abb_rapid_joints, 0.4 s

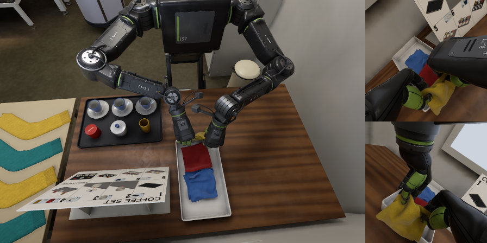R joints 91 34 -108 108 38 -53 88, 529 -52 106, 11 16 -98, 97 19 14, 0, tips 14 37 125, 20 52 126, 3 50 126, -13 47 122, -28 49 110. L joints 77 20 -79 83 67 -77 50, 529 15 107, -32 -4 -95, -92 25 30, 0, tips 17 -38 124, 20 -53 125, 5 -50 125, -12 -47 122, -28 -49 110. Torso joints 391. Base. Camera 779 -118 802, -44 5 -90, 9 100 1
T_ROB_R: MoveAbsJ [91.1,34.4,-108.1,108.4,38.4,-53.1,88.1], vmax, fine, tool0;
T_ROB_R: g_MoveTo 0.0;
T_ROB_R: Set_thumb [13.9,37.3,125.0];
T_ROB_R: Set_index [20.1,52.2,126.2];
T_ROB_R: Set_middle [2.7,50.3,126.4];
T_ROB_R: Set_ring [-12.5,46.6,122.0];
T_ROB_R: Set_little [-27.9,48.5,109.5];
T_ROB_L: MoveAbsJ [77.0,20.1,-79.2,82.9,66.8,-76.9,50.1], vmax, fine, tool0;
T_ROB_L: g_MoveTo 0.0;
T_ROB_L: Set_thumb [16.5,-37.9,123.7];
T_ROB_L: Set_index [20.3,-52.8,125.4];
T_ROB_L: Set_middle [4.7,-50.1,124.5];
T_ROB_L: Set_ring [-12.5,-46.7,121.9];
T_ROB_L: Set_little [-27.9,-48.9,109.5];
Set_torso [391.5];
Set_base [0.0,0.0,0.0];

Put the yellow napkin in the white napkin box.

T_ROB_R: MoveAbsJ [89.2,32.7,-108.1,102.3,38.4,-49.6,85.8], vmax, fine, tool0;
T_ROB_R: Set_thumb [17.7,63.7,114.2];
T_ROB_R: Set_index [19.5,37.1,120.1];
T_ROB_R: Set_middle [4.3,41.5,122.0];
T_ROB_R: Set_ring [-12.5,47.1,122.0];
T_ROB_L: MoveAbsJ [76.0,17.6,-79.3,75.8,66.4,-74.3,45.8], vmax, fine, tool0;
T_ROB_L: Set_thumb [16.9,-56.0,116.5];
T_ROB_L: Set_index [19.9,-41.2,120.7];
T_ROB_L: Set_middle [4.9,-46.1,122.3];
T_ROB_L: Set_ring [-12.5,-46.6,121.9];
T_ROB_L: Set_little [-27.8,-49.2,109.5];
